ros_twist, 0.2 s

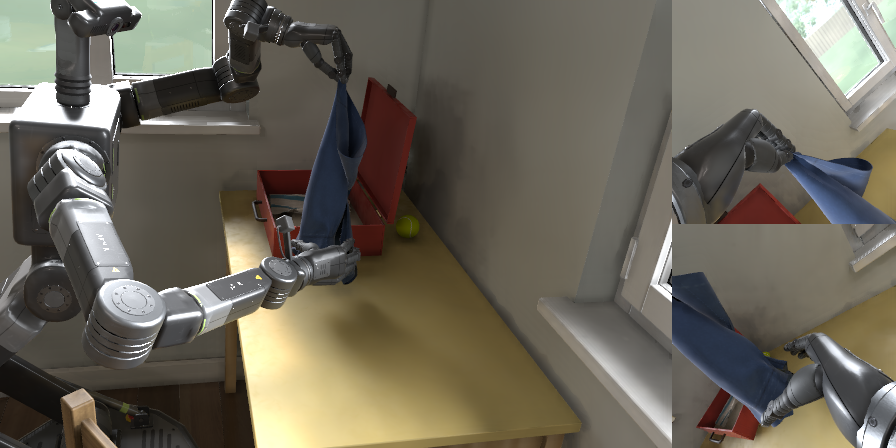R 502 -158 202, 12 98 -18, 99 -13 0, 96, tips 15 -12 123, 21 104 125, 4 106 125, -13 107 122, -28 104 102. L 537 -57 522, 56 -13 -82, -78 26 -57, 0, tips 15 -42 124, 24 -48 125, 5 -48 126, -13 -47 122, -28 -49 109. Base. Camera 225 -1330 818, 22 88 -43, 97 -21 8

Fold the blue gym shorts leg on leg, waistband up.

right_twist: {linear: {x: 0.005, y: 0.073, z: -0.002}, angular: {x: 0.00, y: 0.00, z: 0.00}}
right_gripper: {position: 0.096}
right_thumb: {thumb_x: 0.000, thumb_y: 0.000, thumb_z: 0.000}
right_index: {index_x: 0.000, index_y: 0.000, index_z: 0.000}
right_middle: {middle_x: 0.000, middle_y: 0.000, middle_z: 0.000}
right_ring: {ring_x: 0.000, ring_y: 0.000, ring_z: 0.000}
right_little: {little_x: 0.000, little_y: 0.000, little_z: 0.000}
left_twist: {linear: {x: 0.000, y: 0.000, z: 0.000}, angular: {x: 0.00, y: 0.00, z: 0.00}}
left_gripper: {position: 0.000}
left_thumb: {thumb_x: 0.000, thumb_y: 0.000, thumb_z: 0.000}
left_index: {index_x: 0.000, index_y: 0.000, index_z: 0.000}
left_middle: {middle_x: 0.000, middle_y: 0.000, middle_z: 0.000}
left_ring: {ring_x: 0.000, ring_y: 0.000, ring_z: 0.000}
left_little: {little_x: 0.000, little_y: 0.000, little_z: 0.000}
cmd_vel: {linear: {x: 0.000, y: 0.000}, angular: {z: 0.00}}
